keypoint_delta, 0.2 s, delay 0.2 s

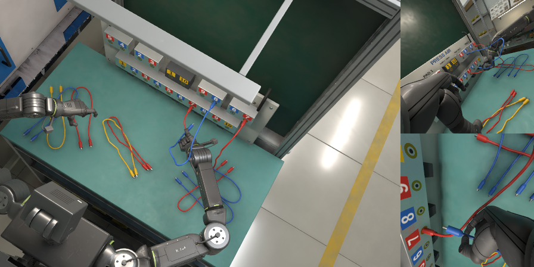R 141 1568 638, -40 14 91, 11 99 -11, 0, tips 15 30 91, 16 44 92, 5 38 52, -8 36 47, -18 35 43. L -226 1422 600, 30 95 -5, -88 26 -40, 42, tips 13 -3 99, 13 -77 100, 5 -37 62, -8 -34 56, -18 -33 50. Base. Camera 1710, 12 92 37, 99 -13 0

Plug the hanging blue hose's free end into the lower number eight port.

R528519547498500499500500500t504523483i505480482m500500500r500500500l500500500 L451526531470498480483510480t500500500i500500500m500500500l500500500 B500500500
